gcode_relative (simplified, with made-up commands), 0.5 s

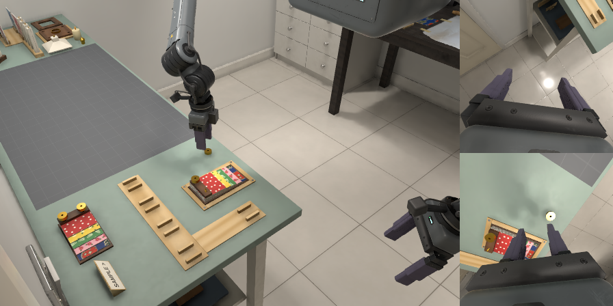R 234 -289 86, 0 0 -100, -80 -60 0, 44. L 199 347 173, 36 -32 -88, -69 -73 -1, 94. Base. Camera 730 524 830, -45 -62 -64, -80 60 -2

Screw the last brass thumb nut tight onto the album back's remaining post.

T1 G91 G1 X-26.8 Y-25.6 Z-28.6 A0.2 B0.4 C31.2 S43.9
